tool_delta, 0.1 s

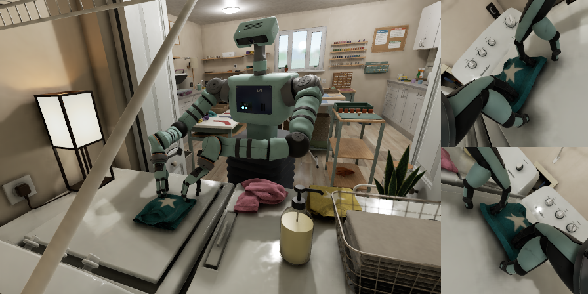R -236 438 708, 7 100 -6, 3 -6 -100, 37, tips 13 14 104, 17 64 105, 3 64 106. L -129 439 673, -10 100 -1, 67 7 73, 37, tips 13 -14 104, 18 -64 106, 3 -64 105. Base. Camera 470, -2 35 94, 100 6 0

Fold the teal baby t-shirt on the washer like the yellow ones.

R500500502500500500499t500500500i500499500m500500499 L499500502500500500501t500500500i500500499m500500500 B500500500
